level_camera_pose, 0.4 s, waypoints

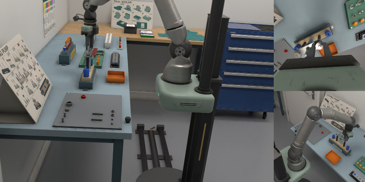R -226 427 1665, 0 100 0, 33 0 95, 27. Base. Camera 598, 3 37 93, 100 -7 0
R444607666500600500533500595027 B500500500

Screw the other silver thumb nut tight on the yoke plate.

R443607666500600500596500528000
